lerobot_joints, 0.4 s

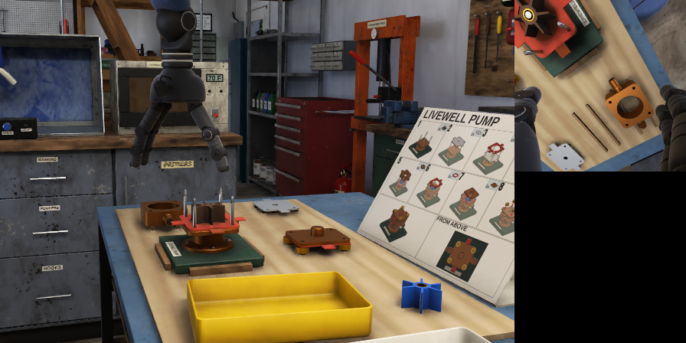R joints 115 4 -104 113 -70 17 68, 572 173 163, 1 1 -100, -65 76 0, 152, tips 0 -92 177, 15 90 178, -15 91 178. Torso joints 656. Base. Camera 152 -927 331, 47 87 -16, 88 -47 1
{"j1.pos": 114.6, "j2.pos": 4.3, "j3.pos": -103.7, "j4.pos": 112.8, "j5.pos": -69.6, "j6.pos": 17.1, "j7.pos": 68.0, "grip.pos": 100, "thumb_x.pos": 0.0, "thumb_y.pos": -92.1, "thumb_z.pos": 176.7, "index_x.pos": 15.2, "index_y.pos": 90.4, "index_z.pos": 178.1, "middle_x.pos": -15.2, "middle_y.pos": 91.0, "middle_z.pos": 178.1, "t1.pos": 656.4, "forward.pos": 0.0, "left.pos": 0.0, "turn_left.pos": 0.0}

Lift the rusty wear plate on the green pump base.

{"j1.pos": 116.7, "j2.pos": 13.4, "j3.pos": -105.0, "j4.pos": 120.4, "j5.pos": -69.8, "j6.pos": 17.6, "j7.pos": 92.5, "grip.pos": 100, "thumb_x.pos": 0.0, "thumb_y.pos": -91.5, "thumb_z.pos": 176.8, "index_x.pos": 15.2, "index_y.pos": 90.2, "index_z.pos": 178.2, "middle_x.pos": -15.2, "middle_y.pos": 90.3, "middle_z.pos": 178.2, "t1.pos": 655.6, "forward.pos": 0.0, "left.pos": -0.1, "turn_left.pos": 0.0}
